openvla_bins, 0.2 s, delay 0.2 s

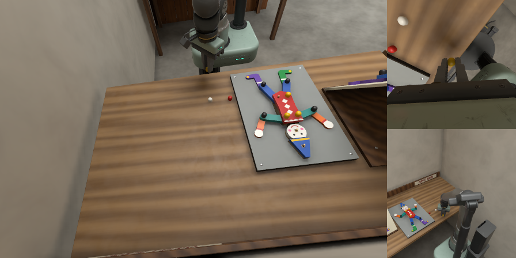R 54 -235 673, 9 50 86, -69 -59 42, 15. Camera 517, -9 -50 -86

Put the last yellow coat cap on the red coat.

160 144 110 128 128 128 0
